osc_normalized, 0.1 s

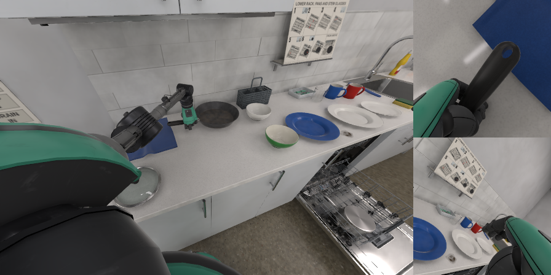R 673 -260 1172, 58 11 -81, 79 19 59, 96, tips 15 -12 123, 22 106 124, 3 106 126, -13 106 122, -28 104 102. L 562 543 939, 38 51 -77, 45 63 64, 0, tips 19 -63 114, 22 -72 126, 3 -71 127, -10 -38 104, -28 -56 107. Base. Head 35 40. Camera 84 49 1418, 61 44 -66, 57 -82 -2

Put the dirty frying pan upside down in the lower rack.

[0.000, 0.000, 0.000, 0.000, 0.000, 0.000, -1.00, 0.000, 0.000, 0.000, 0.000, 0.000, 0.000, 0.000, 0.000, 0.000, 0.000, 0.000, 0.000, 0.000, 0.000, 0.000, -0.060, -0.039, -0.002, -0.055, 0.039, 0.059, 0.92, -0.026, 0.132, 0.059, 0.000, 0.000, 0.000, 0.001, 0.006, -0.002, -0.003, 0.012, -0.017, 0.000, 0.000, 0.000, 0.000, 0.000, 0.000, 0.000, 0.000]
